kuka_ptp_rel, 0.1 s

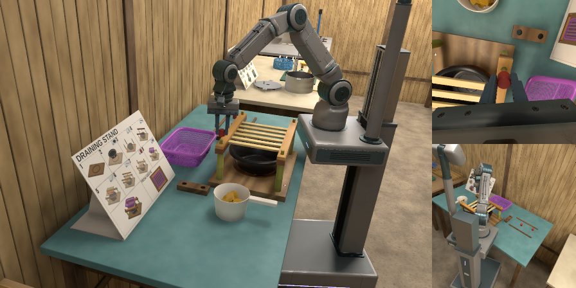R joints -16 35 21 91 -15 57 134, 534 281 228, 0 0 -100, 100 -3 0, 23. Torso joints 532. Base. Camera 552 1534 771, 0 -90 -43, -100 -2 4

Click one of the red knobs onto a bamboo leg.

PTP_REL {A1 -0.05, A2 0.24, A3 -0.16, A4 0.29, A5 -0.06, A6 -0.56, A7 0.02}
GRIP(0.0)
